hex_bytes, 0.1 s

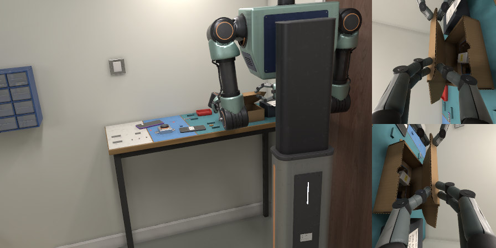R 357 477 1854, -83 17 53, -6 -97 22, 8, tips 0 -13 146, 12 11 146, -12 14 147. L 219 480 1819, 46 18 87, 6 97 -23, 9, tips 0 13 145, 12 -10 146, -12 -14 147. Base. Camera 639, -2 32 95, 100 8 0

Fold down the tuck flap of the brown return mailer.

7E883B81582A7E6818CDF8008008008008008008008008007EE7C28167DF7EA7DFCED800800800800800800800800800800800800
